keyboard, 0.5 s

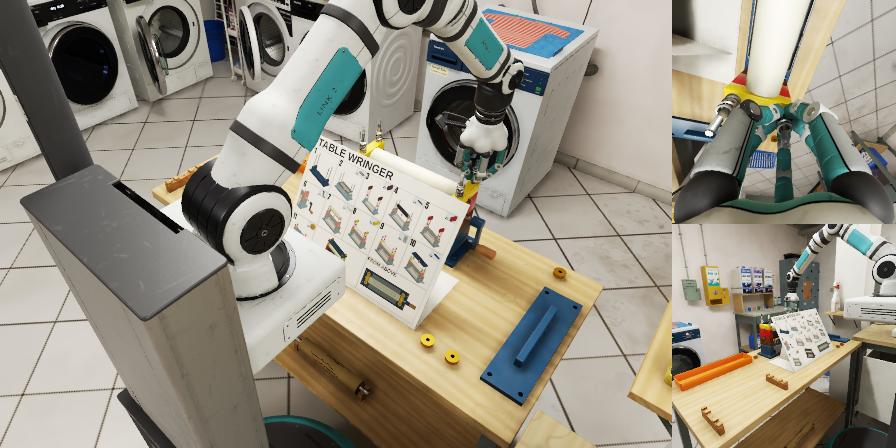R 319 655 909, 1 100 6, 97 -2 22, 13, tips 0 -14 147, 13 -4 147, 8 11 147, -9 12 148, -14 -5 146. Base. Camera 879, 0 67 75, 100 1 0

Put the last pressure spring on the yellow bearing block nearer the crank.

> f8 z3 thumb 0 -12 6 index 16 -8 10 middle 8 14 9 ring -12 16 11 little -16 -5 8
